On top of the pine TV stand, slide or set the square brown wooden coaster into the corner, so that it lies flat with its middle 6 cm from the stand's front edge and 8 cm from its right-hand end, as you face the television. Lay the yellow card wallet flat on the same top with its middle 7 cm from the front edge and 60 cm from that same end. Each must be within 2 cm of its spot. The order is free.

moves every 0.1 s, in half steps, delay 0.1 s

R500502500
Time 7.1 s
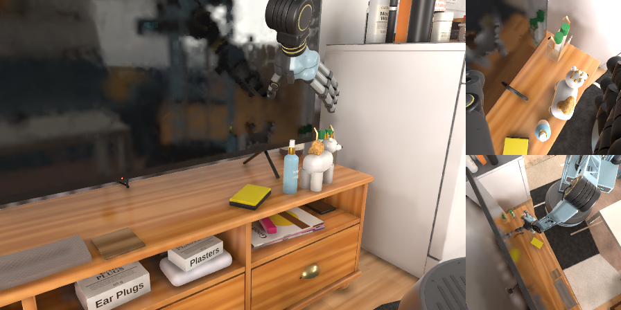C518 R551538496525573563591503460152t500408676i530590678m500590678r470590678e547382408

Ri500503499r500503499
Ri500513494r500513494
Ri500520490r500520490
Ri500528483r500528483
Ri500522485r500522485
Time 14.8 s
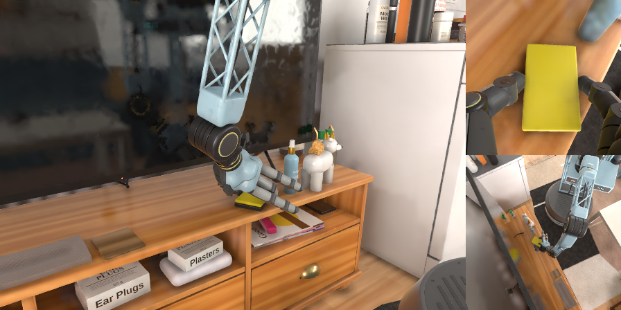C518 R514599460531572562590498457067t500465677i530627655m500557679r470627655e528441400

hold
hold
hold
R498502500
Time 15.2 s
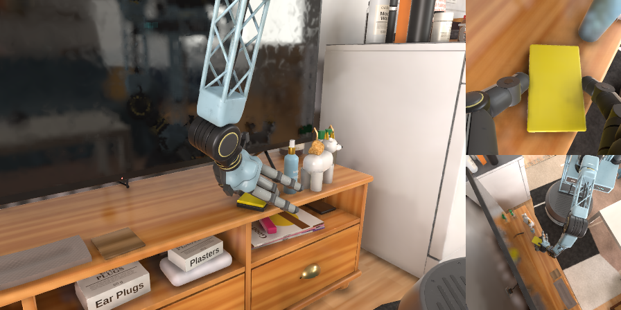C518 R514599460531572562590498457067t500470676i530627655m500561679r470627655e528441400

R489492493
R477480485
R459468475
R442464465
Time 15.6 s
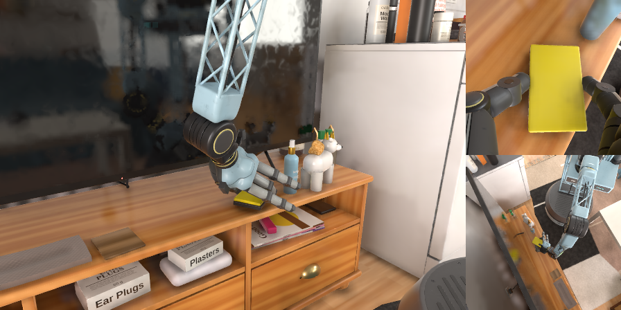C518 R511596458531572562590498457067t500471675i530627655m500562679r470627655e528440399

R429472456
R421484451
R419498451
R421506451
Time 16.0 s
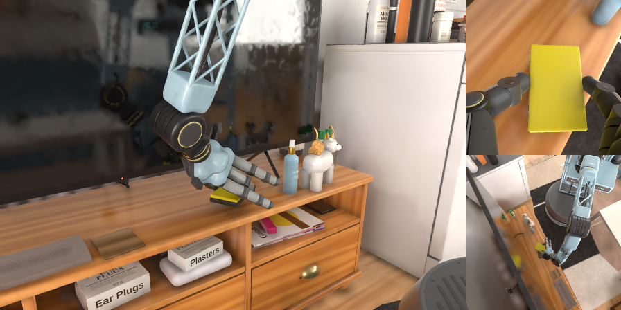C518 R497591450531572562590498457067t500471675i530627655m500562679r470627655e527439396

R432516460
R445522468
R462522478
R474518483
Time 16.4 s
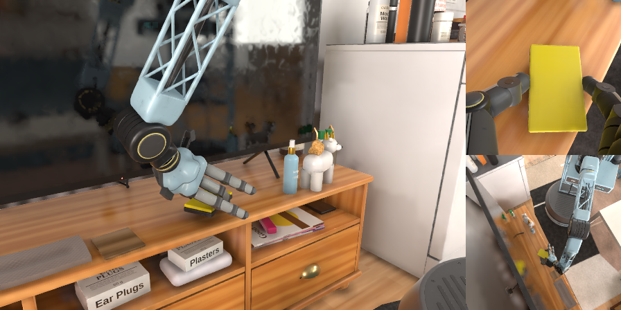C518 R482594441531572562590498457067t500471675i530627655m500562679r470627655e527449393

R487510492
R496506498
hold
hold
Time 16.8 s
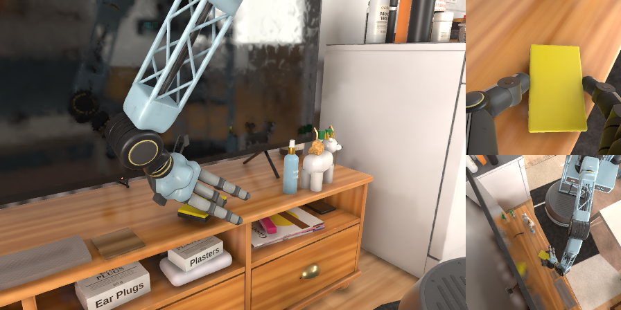C518 R479595439531572562590498457067t500471675i530627655m500562679r470627655e527454392

R498504500
R496508500
R496512498
R498512498
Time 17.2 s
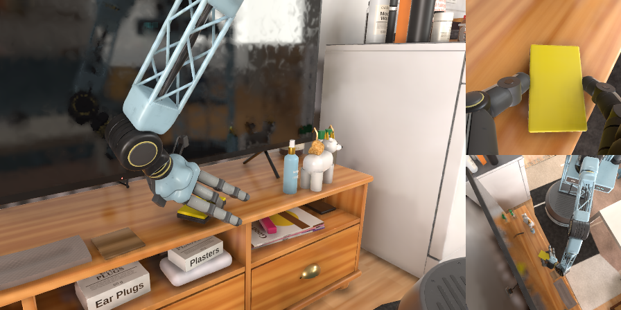C518 R479596439531572562590498457067t500471675i530627655m500562679r470627655e527455392

R498512498
R498512500
R500514500
R500514500
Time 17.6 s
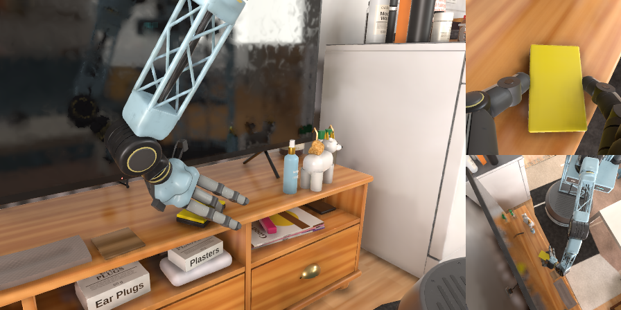C518 R478598439531572562590498457067t500471675i530627655m500562679r470627655e527458391

R500502500
hold
hold
hold
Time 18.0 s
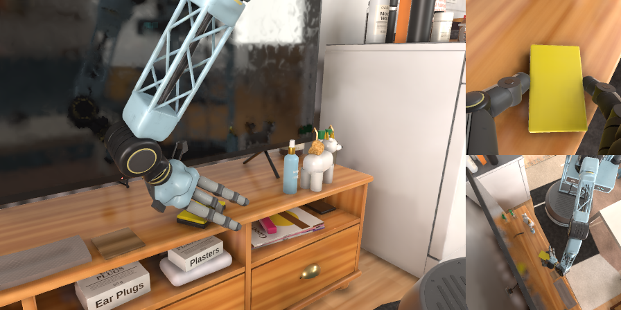C518 R478599439531572562590498457067t500471675i530627655m500562679r470627655e527458392

hold
hold
Rt500500501m500477500
Rm500489500
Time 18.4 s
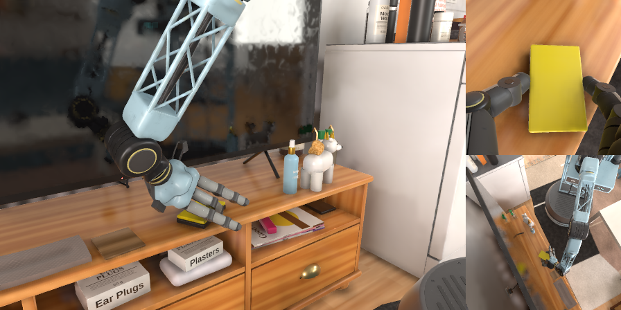C518 R478599439531572562590498457067t500471675i530627655m500562679r470627655e527458391

R500500500t500501500m500501500
R500498500t500503499
R500492500t500503498m500503500
R500476500t500501499m500502500
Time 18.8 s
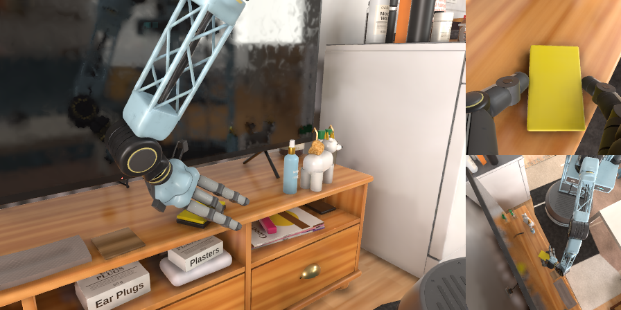C518 R479599439531572562590498457071t500469676i530627655m500563679r470627655e527458391

R498458500500504504500t500499499m500502500
R496436498500516520500t500494500i500499500m500506500r500499500
R497422494500528536500t500486500i500499501m500510499r500499501
R494430485502538551500t500480500i500499501m500512499r500499501e505380456
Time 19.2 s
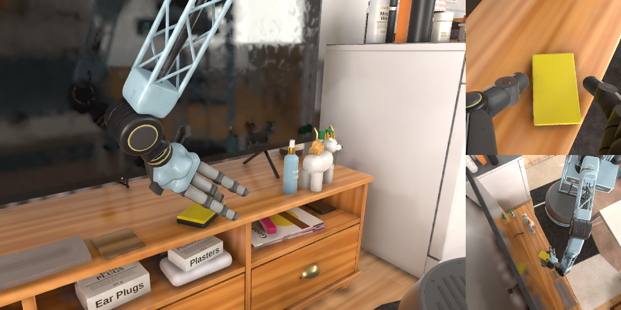C518 R478588438528575560587508451077t500467675i530625657m500567679r470625657e527447391

R490452479503548561500t500477500m500513499e509402417
R485470472501552566500t500476500m500513499e512422413
R483476472498552568500t500476500m500512500
R483484470494554568500t500481500m500508500
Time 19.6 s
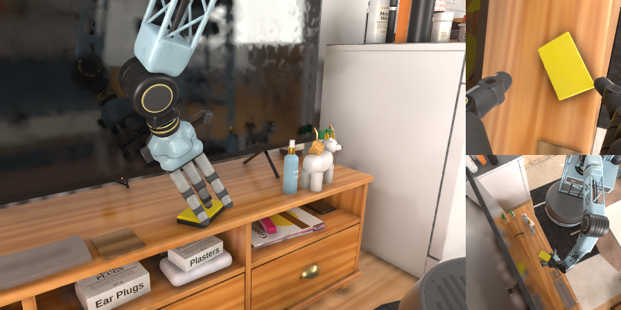C518 R475578434511583555552542426118t500442676i530625657m500583678r470625657e528427378

R482490466490556567500m500503500
R480492466485558565500m500499500
R480494466481560564500m500498500
R480498467475562562500m500498500
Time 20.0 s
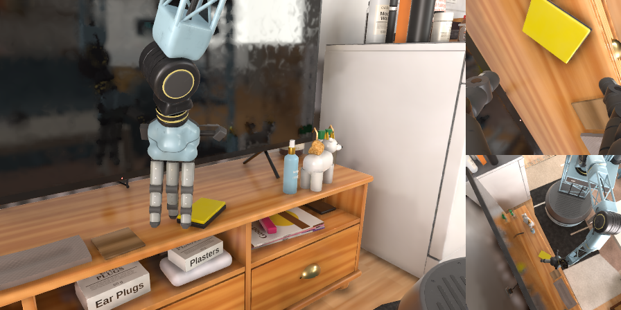C518 R470575427491587548493547412137t500428676i530625657m500588678r470625657e531419363

R480500467471562557500m500497500
R479500471466562553500m500497500
R477502471460562548500m500497500
R477504473455562543500m500498500
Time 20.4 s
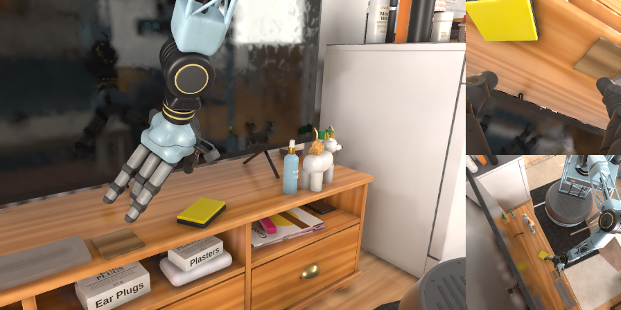C518 R465575420473589537438513423135t500426676i530625657m500584678r470625657e533417356

R477506475449564539500m500498500
R478508477448560532500m500498500
R480508482449556524500m500497500
R478510481450552518500m500497500
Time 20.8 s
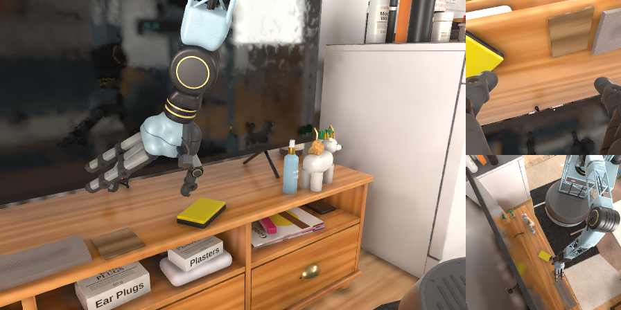C518 R460576414462590521412471462132t500426676i530625657m500581678r470625657e532411373

R476510483452548515500m500497500
R477512485452544511500
R477514487451544507500m500498500
R475516491449544502500m500497500
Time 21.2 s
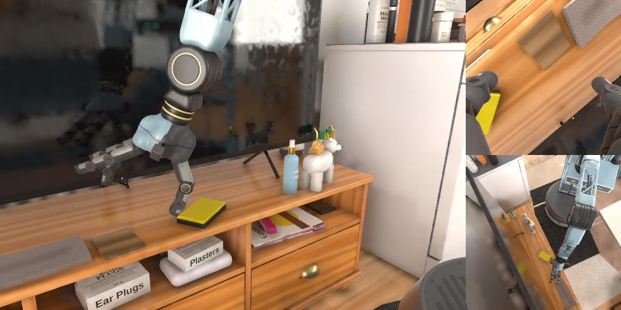C518 R456577411457590507410457503128t500426676i530625657m500578679r470625657e533411399

R473518491450544500500
R465526492444548496500m500497500
R458534495437552489500m500497500
R458546499437548485500
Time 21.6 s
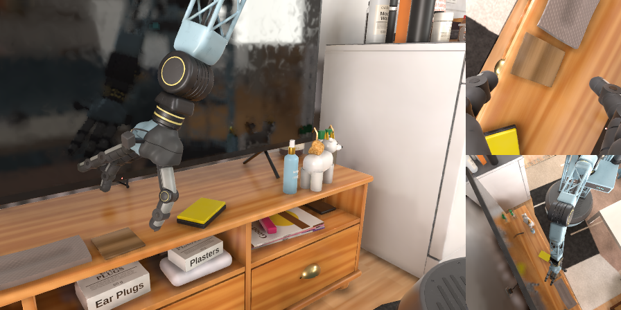C518 R449582408457589487422470555125t500426676i530625657m500574679r470625657e537420424

R462552500445540484500m500498500
R474550501463526490500
R486542500480512496500
R496526502492504499500
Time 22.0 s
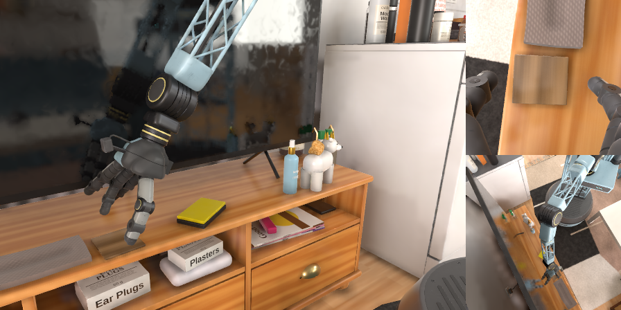C518 R442592408460586469438500579123t500426676i530625657m500572678r470625657e540440438

hold
hold
hold
hold
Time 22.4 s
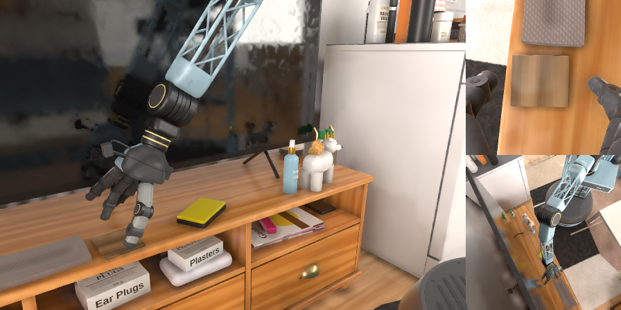C518 R442594408460586468439502579122t500426676i530625657m500572678r470625657e540445439

R500506498t500503500m500497500
R502510496500498500500t500507500m500493500
R503512494t500510500m500490500
R503510494500498500500t500501500i500499500m500499500r500499500
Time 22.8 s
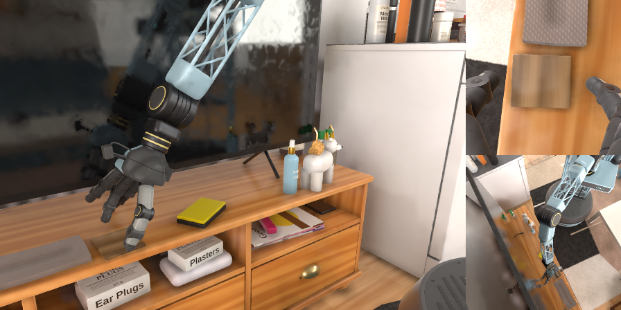C518 R442595407460586467438502579114t500430676i530625657m500568678r470625657e540445439

R505512494500496500500t500503501i500498502m500494501r500498502
R502512496t500497500i500500499m500499500r500500499
R500512500t500502500i500501499m500497500r500501499
R500512500t500504499m500497499
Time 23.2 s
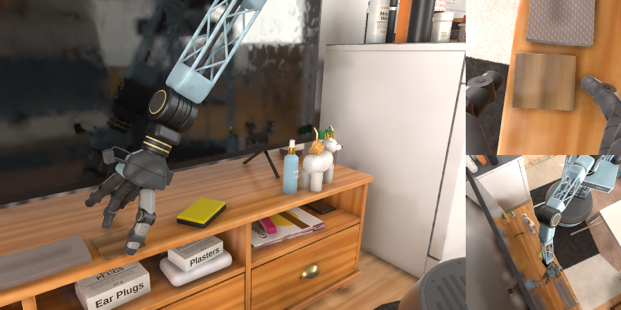C518 R443597407461586466437502577108t500432676i530624658m500563679r470624658e540447439

R500512500t500505499
R500510500t500504500
R500510500i500503497m500495500r500503497
R500502500t500507501i500499500m500487500r500499500
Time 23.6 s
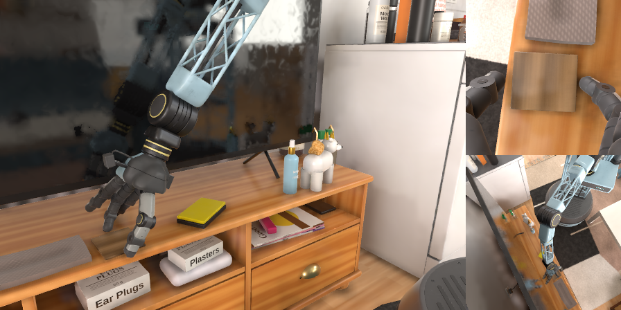C518 R443599407461586467437501578100t500436676i530621660m500560678r470621660e540449439

Rt500513500i500496504m500480499r500496504
Rt500513500i500493505r500493505
Rt500510500i500494505r500494505
Ri500492505m500496500r500492506
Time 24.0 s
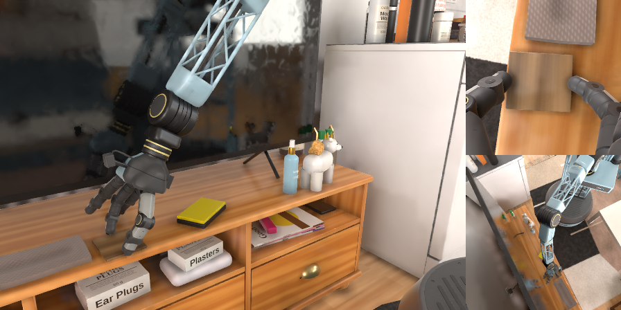C518 R442599407461586467437501578072t500447676i530614666m500543677r470615665e540449439

Rt500510499i500492505m500489499r500492505
Rt500501499i500499501m500505501r500498501
Rt500497499i500515489m500511501r500510492
R500508498t500492500i500513490m500516501r500511491
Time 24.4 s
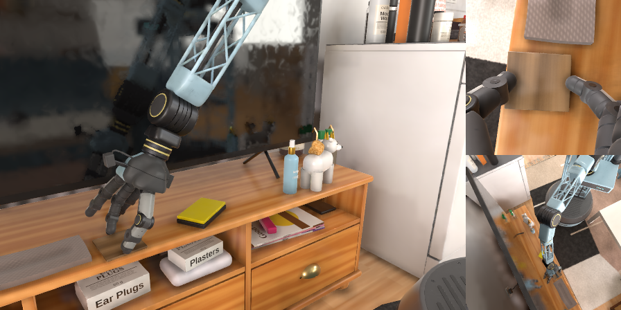C518 R442599407461586467437501578067t500452676i530610669m500542678r470613666e540449439

Rt500489500i500508493m500517500r500511491
Rt500485500i500506494m500516500
Rt500487499m500514499r500502498
Rm500511499
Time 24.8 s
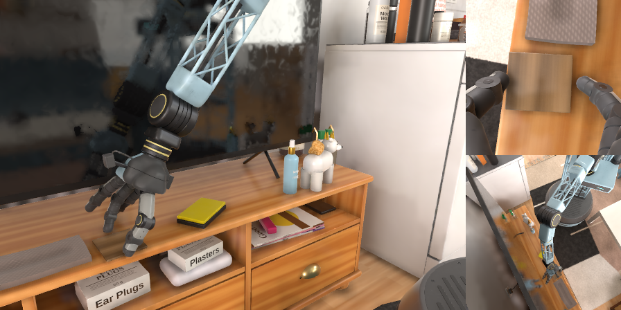C518 R442599406461586467437501577091t500442676i530621660m500556678r470625657e540449439

Rt500499500
R500494500t500502501m500505500
R502478500t500503501m500502501
R504476498498504500500m500497501
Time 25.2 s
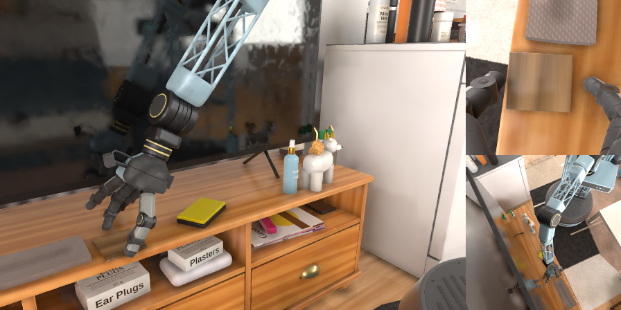C518 R443598406461586467437501578107t500436676i530624657m500567677r470625657e540449439

R507488495498506500500m500494501
R509502491m500494500
R504502496500502500500m500496500
hold
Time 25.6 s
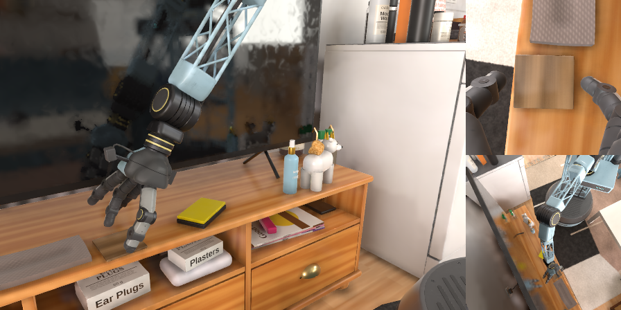C518 R444595405460586467439502579101t500437676i530624657m500562678r470625657e541445440

hold
hold
R498504500
R498510500
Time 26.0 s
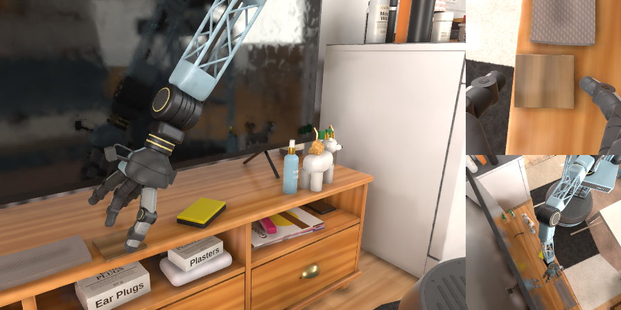C518 R444595405460586467439502580100t500437676i530624657m500561678r470625657e541445440

R500514500
R500514500
R500512500
R500512498
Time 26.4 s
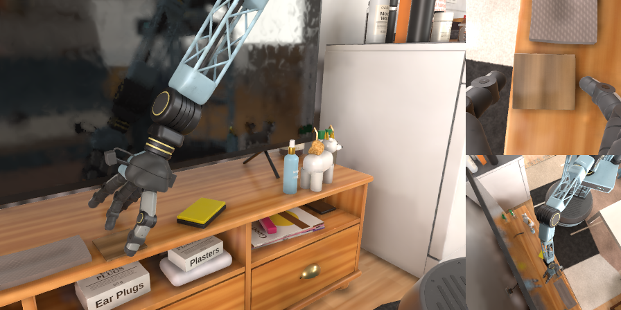C518 R444598405460586467439502579100t500437676i530624657m500561678r470625657e540447440

R500512500
R500510500
R500502500
hold
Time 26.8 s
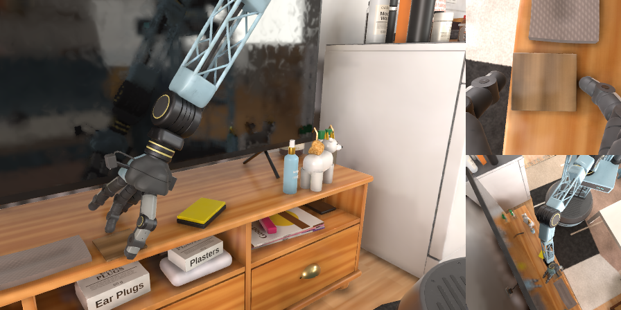C518 R444599405460585468439501580099t500437676i530624657m500560678r470625657e540449440

hold
hold
hold
hold
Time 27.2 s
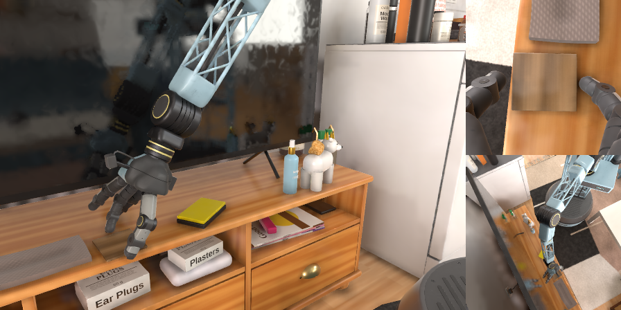C518 R444599405460586467439502580100t500437676i530624657m500560678r470625657e540448440

R500504500
R500506500
R500506500500500498500m500499500
hold
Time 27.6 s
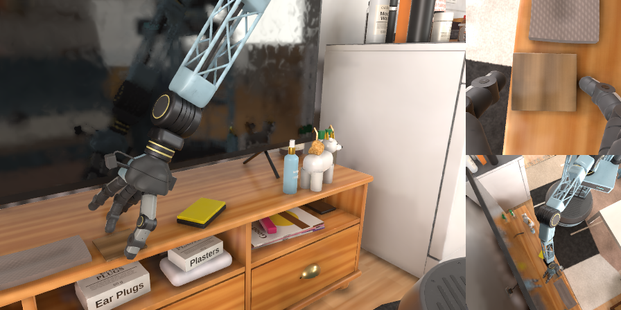C518 R444599405460586468439502580099t500437676i530624657m500560678r470625657e540449440

hold
hold
Rt500501500m500498500
Rt500505500m500494500
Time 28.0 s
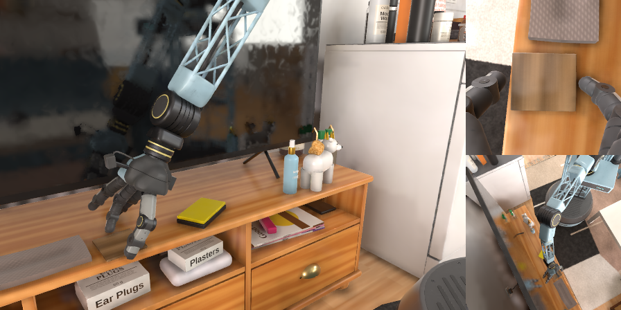C518 R444599405460586468439501579099t500437676i530624657m500560678r470625657e540448439

Rt500508500m500491500
Rt500511500m500488501
Rt500509500m500487501
Rt500507500m500488501
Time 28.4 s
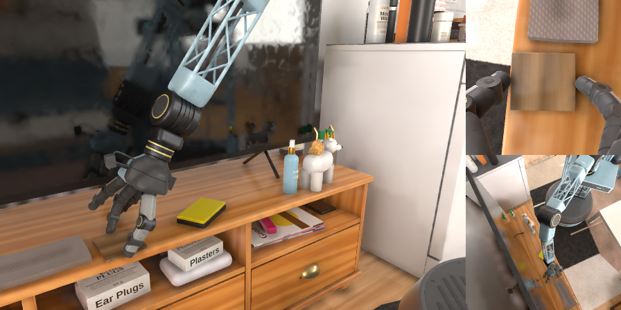C518 R444599406460586468439501580085t500445676i530624657m500553678r470625657e540448439

Rt500506500m500488500
Rt500508500m500488500
Rt500510500m500488500
Rt500511500m500489500
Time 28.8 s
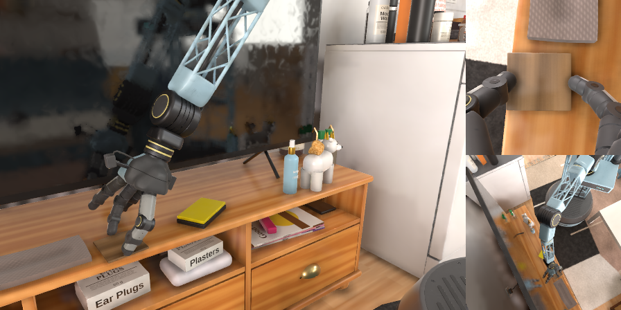C518 R444599406460586468440501580070t500451676i530624657m500545678r470625657e540448439

Rt500499500m500494500
Rt500499499m500499499
Rt500505498i500499501m500492498r500498502
Rt500512498i500496503m500485497r500493506
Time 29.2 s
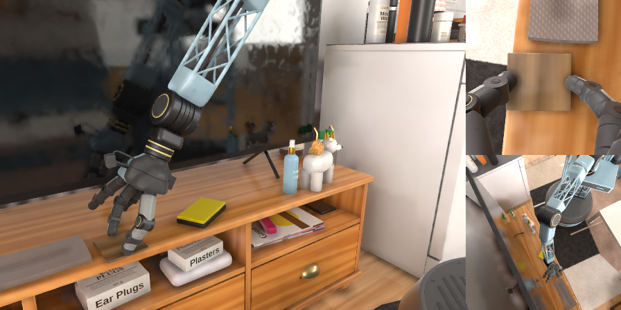C518 R444599405460586468439501580066t500452676i530624657m500542678r470625657e540448439

R502506498t500516498i500493506m500479496
R502502498i500492506r500492506
R502496498i500492506r500492506
R500488498i500492506r500492506
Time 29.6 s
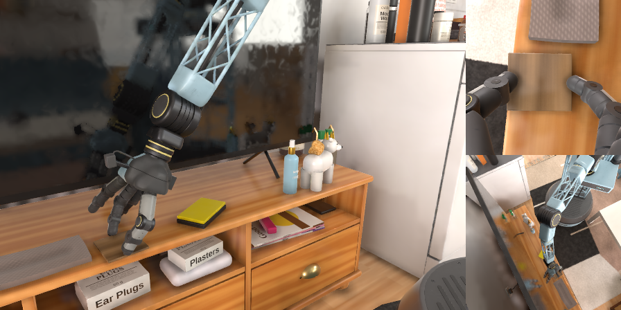C518 R444599405460586468439502579066t500453676i530617662m500543678r470616664e540448439

R500478500i500492505r500492505
R500476500i500492505r500492505
R500478500i500492505r500492505
R500488500i500494504r500492505
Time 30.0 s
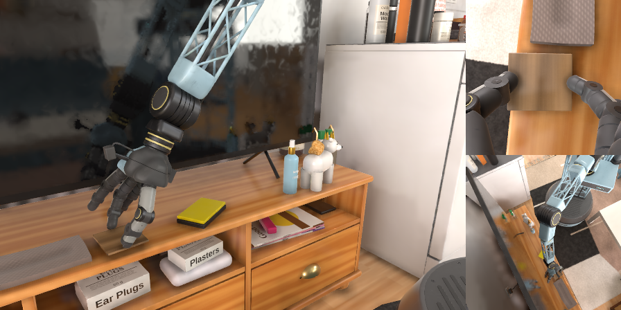C518 R444595405460586468440502580066t500454676i530609668m500543678r470608669e540444439

Ri500494504r500492504
Ri500493504
Ri500493504r500496502
Ri500493503r500496502
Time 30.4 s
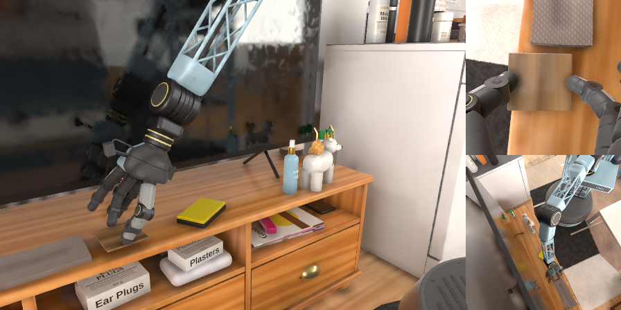C518 R444593405461586467439502580066t500454676i530600674m500543678r470598675e540442439

Re499486494
Re494484485
Re490482479
Re492482481
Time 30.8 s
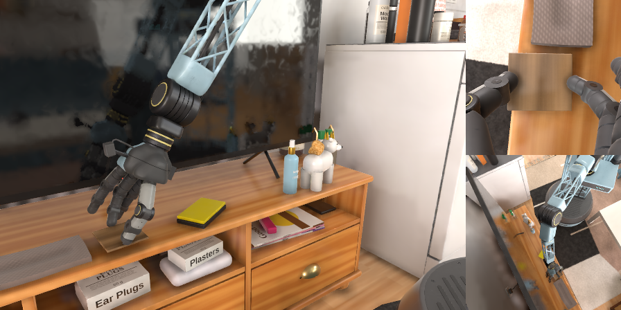C518 R444593405461586467439502579066t500454676i530594676m500543678r470595676e540442438

Re494482483
Re491482477
Re489482473
Re491480473
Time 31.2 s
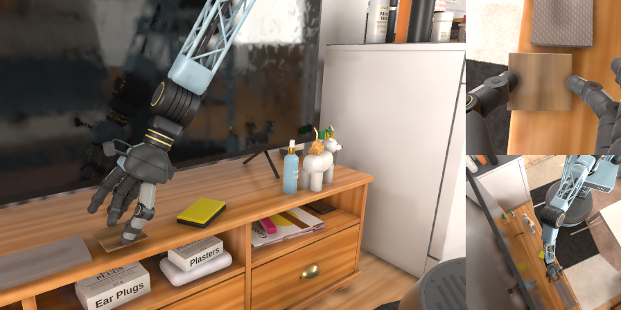C518 R444593405461586467439502579066t500453676i530594676m500543678r470595677e538440434

R500502500e489482471
Re489482469
Re490480465
Re488482462
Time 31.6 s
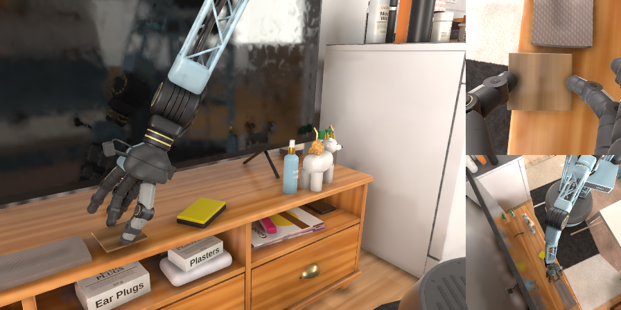C518 R444593405461586467439502580066t500453676i530594676m500543678r470595677e535438428

Re488482460
Re487486456
Re487486452
R500502498e487488452
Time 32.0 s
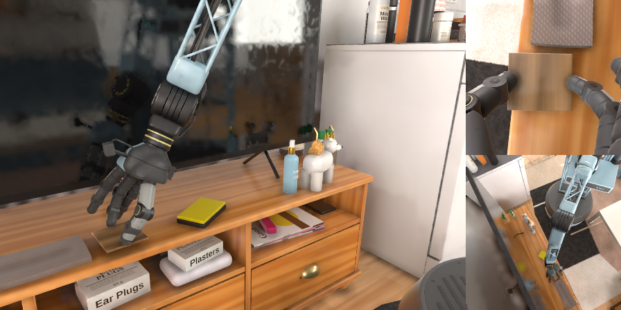C518 R444593405461586467439502580066t500453676i530594676m500543678r470595677e532437419

Re488490448
Re488492444
R506498503502504500500e492484461
R515492510502510500500e502466486
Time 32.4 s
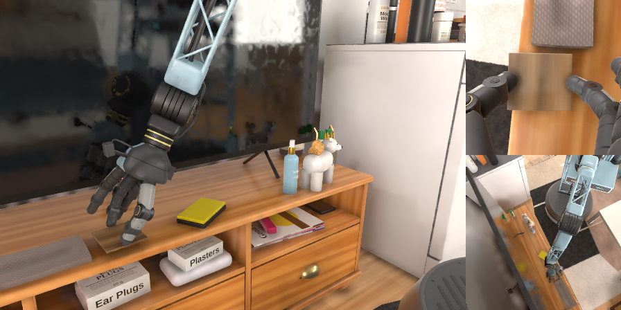C518 R444593405460586468440502580066t500453677i530594676m500543678r470595677e530436409

R536480524500518502500
R556468537500522504500
R569460546500522504500e529418560
R573458545497518506500e526424537
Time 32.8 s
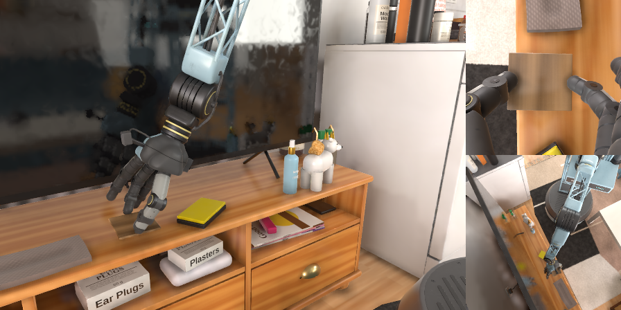C518 R453587411455585474451501587067t500453677i530594676m500543678r470595677e532427414

R574460543497516506500
R579458549497518508500
R583458552497518508500
R585458554497516508500
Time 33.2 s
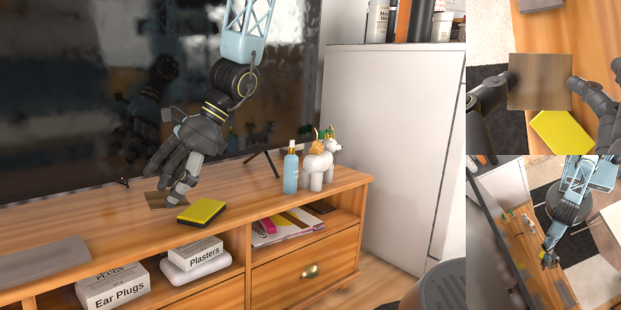C518 R469578421447582479463500593067t500453677i530594676m500543678r470595677e537413419

R583458554497516508500
R583460554497516508500
R585462554495516508500
R584462556495516508500
